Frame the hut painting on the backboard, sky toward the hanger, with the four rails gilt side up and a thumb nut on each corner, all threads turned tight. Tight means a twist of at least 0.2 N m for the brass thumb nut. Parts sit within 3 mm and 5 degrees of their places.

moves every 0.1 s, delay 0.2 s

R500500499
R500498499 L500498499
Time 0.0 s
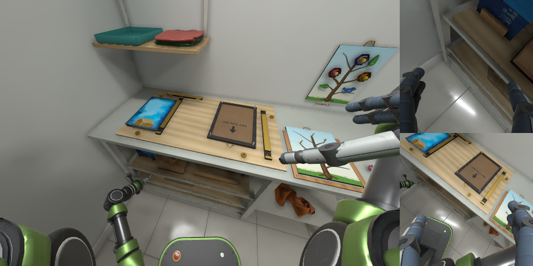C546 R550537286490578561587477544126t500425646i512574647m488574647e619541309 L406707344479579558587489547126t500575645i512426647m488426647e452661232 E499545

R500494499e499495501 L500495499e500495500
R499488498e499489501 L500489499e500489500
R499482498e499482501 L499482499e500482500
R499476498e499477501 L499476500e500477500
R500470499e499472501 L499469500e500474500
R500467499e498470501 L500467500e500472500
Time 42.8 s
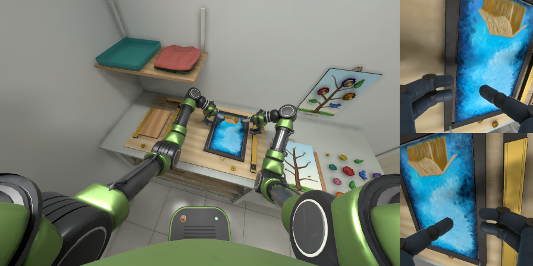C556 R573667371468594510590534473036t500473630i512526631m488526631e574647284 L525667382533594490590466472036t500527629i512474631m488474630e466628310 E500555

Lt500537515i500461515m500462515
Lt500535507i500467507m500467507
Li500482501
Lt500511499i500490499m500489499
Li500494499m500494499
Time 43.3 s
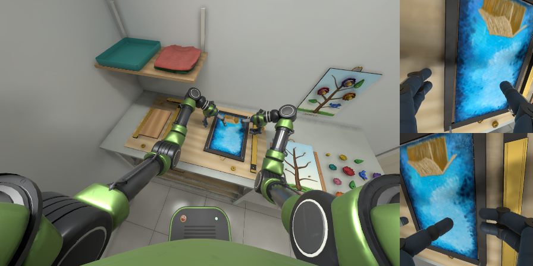C556 R573667371467594510590534473036t500473630i512526631m488526631e574647284 L525667382533594490590466472122t500571646i512432648m488432647e466628310 E500555

hold
Rt500499501i500501501m500501501
Rt500490509i500509509m500509509
Rt500474516i500526516m500526516
Rt500463514i500539514m500538514
Rt500465507i500533507m500533507
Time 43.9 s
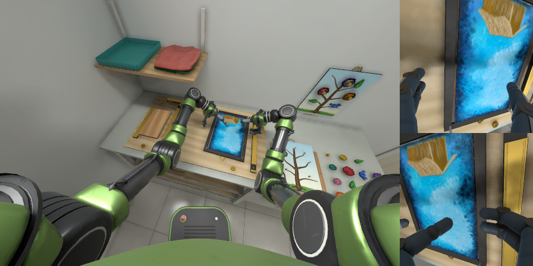C556 R573667371467594510590534473048t500467635i512532637m488532637e574647284 L525667382533594490590466472126t500575646i512427647m488426647e466628310 E500555

hold
Rt500489499i500510499m500511499
hold
hold
R491496500502500499500t500507500i500493500m500493500 L491497496503497499500t500493500i500507500m500507500
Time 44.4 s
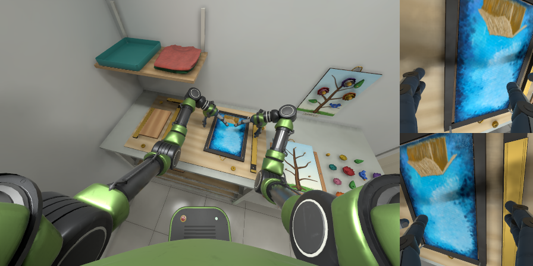C556 R573667371467594510590534473126t500426646i512572647m488573647e574647284 L525667382533594490590466472126t500575646i512427647m488426647e466628310 E500555

R482493501505500498500t500512500i500488500m500488500 L482495492507494498500t500488500i500512500m500512500
R467491503513501497500t500511500i500489500m500489500 L468495486515488494500i500511500m500512500
R455490503520501497500t500510499i500489499m500490499 L457495481523483490500t500490499i500511499m500511499
R444490504526502497500t500511500i500489500m500489500 L446496476529479487500t500490500i500511500m500511500
R434489505532502499500t500511500i500489500m500489500 L436496471535475484500t500489500i500511500m500511500
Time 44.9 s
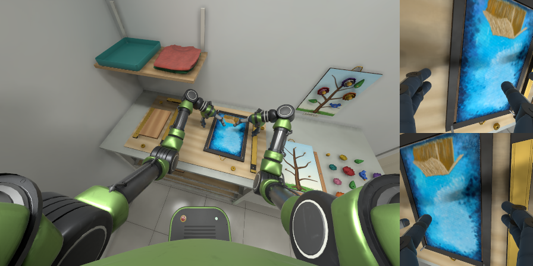C556 R567665372469594517591534475107t500437646i512561647m488562647e570650280 L520666380536593501591465476108t500564646i512439647m488439647e460639299 E500555

R426489506535502501500t500511500i500488500m500488500 L427495467536472484500t500489500i500512500m500512500
R421490507535501504500t500511500i500488500m500489500 L422495465534470485500t500489500i500512500m500512500
R419492508531500506500t500511500i500488500m500489500 L419494466527469488500t500489500i500512500m500512500
R419494509525499507500t500511500i500488500m500488500 L419494467517469492500t500489500i500512500m500512500
R418497510517498507500t500512500i500488500m500488500 L419494469505469496500t500489500i500512500m500512500
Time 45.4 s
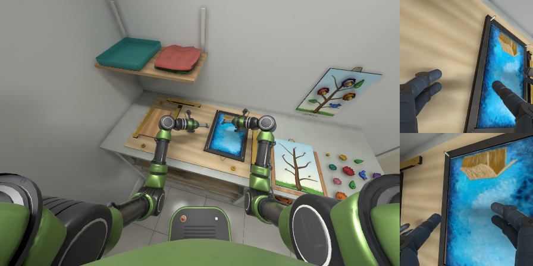C555 R541661376470579554590542489073t500454646i512543647m488545647e559656263 L495664371544573552589455489074t500547646i512456647m488456647e447657257 E500555

R418499511509497506500t500512500i500490500m500488500 L420494471493470500500t500488500i500505500m500505500
R417501512501497504500t500505500i500495500m500495500 L421493472482470502500t500495500i500505500m500505500
R417502513494497502500t500502500i500499500 L421493473473469503500t500495500i500504500m500504500
R416504513486497499500t500505499i500496499m500496499 L421493472472467503500t500496499i500505499m500505499
R416506513479497494500t500503500i500498500m500498500 L421494472482466501500t500498500i500502500m500502500
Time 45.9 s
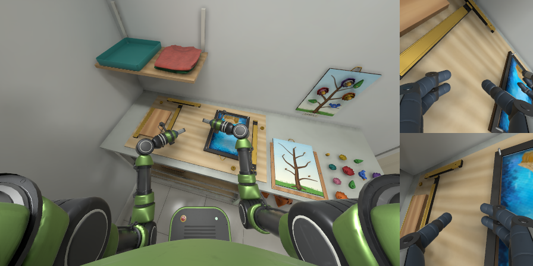C555 R506660382464566565587549499045t500468646i512530647m488531647e554656263 L461662359519575563584454529046t500533646i512469647m488469647e447658239 E500555

R415507514473498490500t500504499i500497499m500497499 L427495473494467500500t500499500
R416508514468499485500t500501500i500500501m500499500 L441496477502473501500
R419509514466501481500t500499500i500500501 L458497483504480501500
R427509512467502479500t500499500i500501500 L476498490
R435508511469502479500
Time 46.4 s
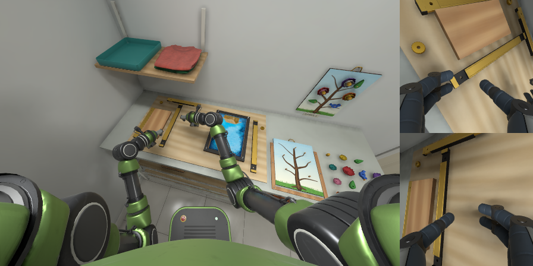C555 R474665387473589537593534486039t500472645i512528647m488528646e538645288 L435660350496583556565460564042t500530646i512471647m488471647e450658233 E500555

R445506508474502481500
R455505506478502483500
R469503502485501487500
R483501500 L501499498
hold
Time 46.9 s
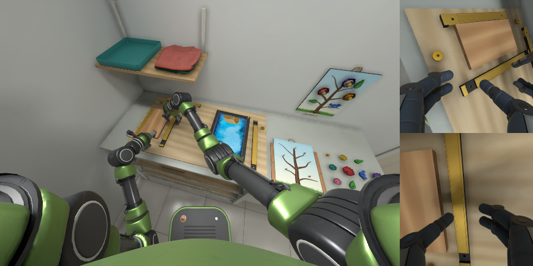C555 R454668390496600505597505477040t500471645i512528646m488528646e517617310 L432660349492582557562460567042t500530646i512471647m488471647e451657231 E500555

hold
hold
hold
hold
hold
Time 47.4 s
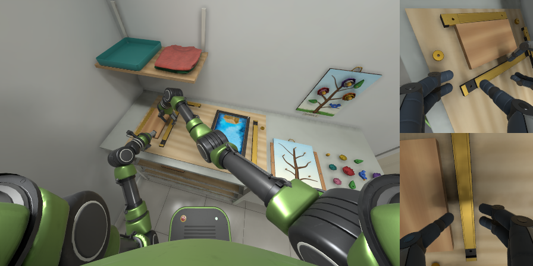C555 R452669390501600500597499477040t500471645i512528646m488528646e514613312 L432660349492582557562460567042t500530646i512471647m488471647e451657231 E500555

hold
R502499499 L502500499
R503499499
hold
L502499499
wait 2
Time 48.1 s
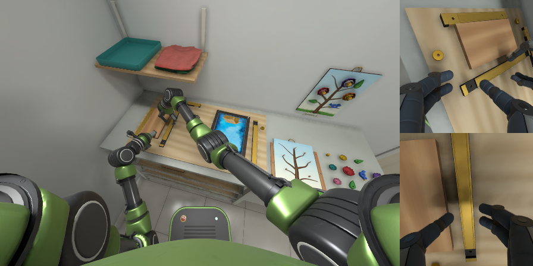C555 R452669390501600500597499477040t500471645i512528646m488528646e514613312 L432660349492582557562460567042t500530646i512471647m488471647e451657231 E500555

hold
R501513499499501501500
R502526500
R503531500
R502526500
R502518499
R501512498
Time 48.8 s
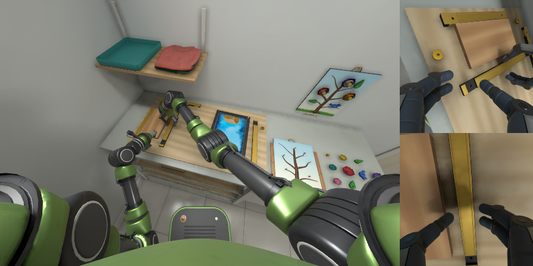C555 R452676390500600499597500476040t500471645i512528646m488528646e514612313 L432660349492582557562460567042t500530646i512471647m488471647e451657231 E500555

hold
hold
Ri500499500
Rt500504500i500496500m500496500
Rt500510500i500489500m500490500
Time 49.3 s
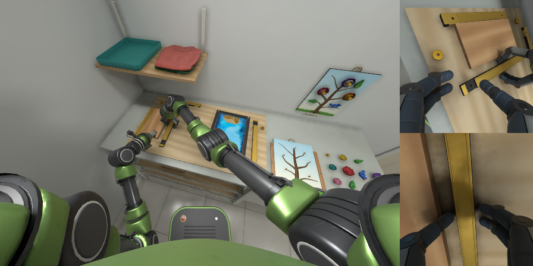C555 R452679390500600500597500476040t500471645i512528646m488528646e514611313 L432660349492582557562459567042t500530646i512471647m488471647e451657231 E500555

Rt500508498i500494499m500494499
Rt500517494i500487496m500487496
Rt500522491i500484494m500483494
Rt500520492i500484495
Ri500484495m500483495
